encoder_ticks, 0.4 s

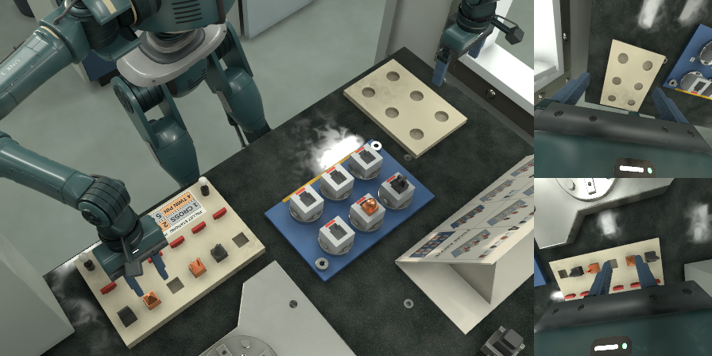R joints 88 83 -89 103 -99 74 -152, 454 -462 138, 29 -4 -96, -13 -99 1, 41. L joints 99 43 -96 71 96 -92 24, 562 302 184, 0 0 -100, -8 -100 0, 110. Torso joints 419. Base. Camera 887 -568 1085, -39 36 -85, 71 71 -2
3045,2997,1039,3221,924,2893,319,41,3172,2534,955,2857,3140,999,2318,110,419,0,0,2048

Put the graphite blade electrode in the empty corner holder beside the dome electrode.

3002,3069,1029,3164,950,2829,192,41,3172,2534,955,2856,3140,999,2317,110,419,0,0,2048
